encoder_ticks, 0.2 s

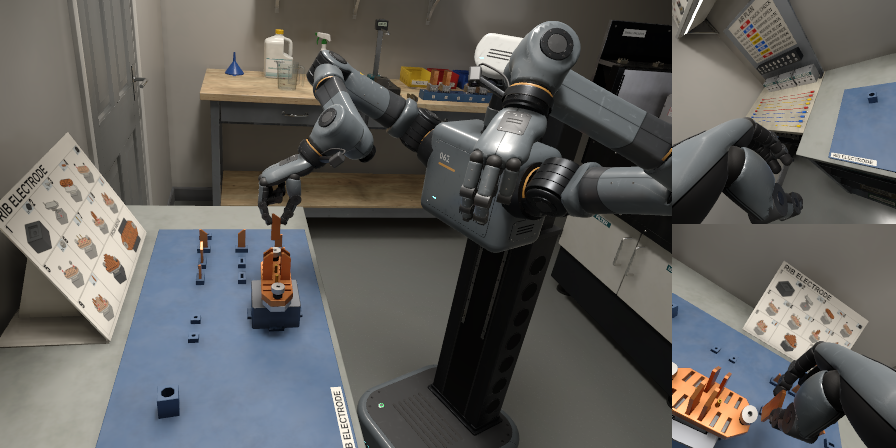R joints 111 56 -94 115 73 -83 112, 590 -50 189, 8 5 -100, 89 -45 5, 5, tips 16 31 123, 25 59 125, 6 45 64, -13 42 56. L joints 139 106 -100 121 92 -97 64, 474 355 375, -1 1 -100, -88 -47 1, 35, tips 17 -21 124, 26 -72 125, 6 -72 124, -13 -40 67. Torso joints 584. Base. Camera 991 779 650, -49 -74 -45, -85 51 9
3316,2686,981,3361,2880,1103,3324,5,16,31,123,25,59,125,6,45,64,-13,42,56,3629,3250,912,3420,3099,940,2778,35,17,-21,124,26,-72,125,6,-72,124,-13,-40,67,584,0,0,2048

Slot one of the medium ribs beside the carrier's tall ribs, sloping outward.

3338,2566,988,3265,2938,1013,3440,0,18,39,121,24,51,122,6,45,64,-13,42,56,3630,3249,913,3419,3101,939,2778,35,17,-21,123,26,-72,125,6,-72,124,-13,-40,67,583,0,0,2048
